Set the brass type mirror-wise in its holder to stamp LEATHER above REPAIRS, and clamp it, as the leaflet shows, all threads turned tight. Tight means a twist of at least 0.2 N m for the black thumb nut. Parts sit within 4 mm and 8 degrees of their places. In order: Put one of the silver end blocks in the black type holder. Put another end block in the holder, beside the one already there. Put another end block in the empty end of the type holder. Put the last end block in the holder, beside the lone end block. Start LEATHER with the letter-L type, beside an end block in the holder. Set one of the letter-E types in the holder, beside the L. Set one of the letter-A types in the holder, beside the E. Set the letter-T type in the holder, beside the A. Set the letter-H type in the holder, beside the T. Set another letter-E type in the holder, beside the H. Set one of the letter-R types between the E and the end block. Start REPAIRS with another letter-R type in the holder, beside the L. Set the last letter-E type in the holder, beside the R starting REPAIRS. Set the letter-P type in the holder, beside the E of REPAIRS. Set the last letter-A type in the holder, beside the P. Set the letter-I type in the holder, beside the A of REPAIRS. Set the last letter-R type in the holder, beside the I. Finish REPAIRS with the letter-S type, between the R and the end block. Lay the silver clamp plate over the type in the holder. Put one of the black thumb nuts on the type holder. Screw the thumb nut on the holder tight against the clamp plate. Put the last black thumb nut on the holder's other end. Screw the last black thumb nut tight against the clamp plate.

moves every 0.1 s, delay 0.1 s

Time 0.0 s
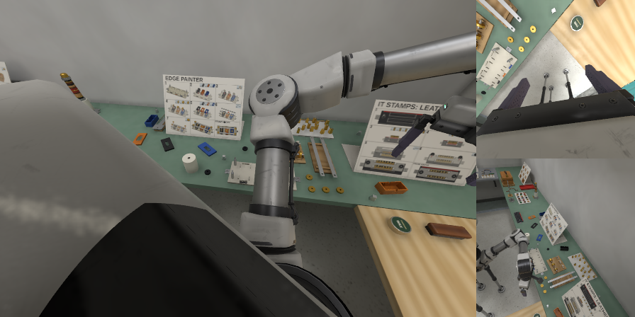C547 R602565305500600500578500437110e521541324 E540546

hold
R500498500
R500493500e500493500
R500486500e500486500
R500480500e500481500
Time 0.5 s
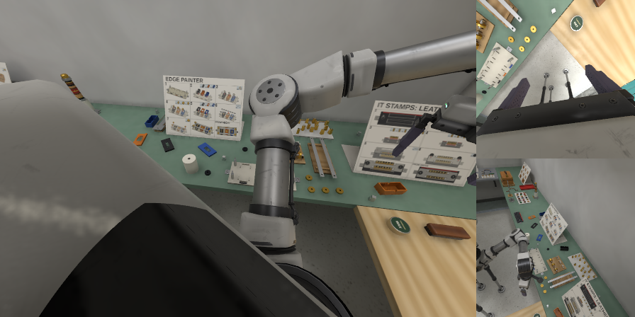C547 R602565305500600500578500437110e521542324 E540546

R500476500e501478499
R500476500e501478499
R500479500e500480500
R500481500e500480500
